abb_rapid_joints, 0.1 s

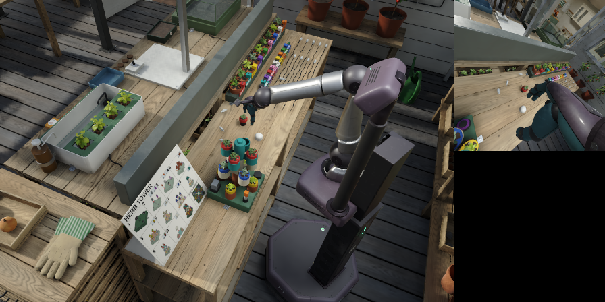R joints -6 9 24 110 134 -49 -97, 486 127 311, -1 0 -100, 89 -46 -1, 68, tips 15 5 125, 24 88 126, 6 89 125, -10 40 66, -21 39 60. Torso joints 703. Base. Camera -344 1018 1461, 48 -44 -75, -65 -76 3
MoveAbsJ [-5.7,8.9,23.7,109.9,133.9,-49.4,-96.8], vmax, fine, tool0;
g_MoveTo 68.4;
Set_thumb [15.3,5.2,124.6];
Set_index [23.9,88.3,125.5];
Set_middle [5.9,88.9,125.5];
Set_ring [-9.6,40.2,66.2];
Set_little [-21.0,38.7,59.6];
Set_torso [703.4];
Set_base [0.0,0.0,0.0];

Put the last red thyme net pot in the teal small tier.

MoveAbsJ [-0.9,16.8,19.7,110.0,126.9,-36.8,-100.1], vmax, fine, tool0;
Set_thumb [15.3,5.5,124.6];
Set_index [23.9,89.1,125.5];
Set_middle [5.9,89.3,125.5];
Set_ring [-9.6,40.2,65.8];
Set_little [-20.8,38.6,59.6];
Set_base [0.0,-0.1,0.0];
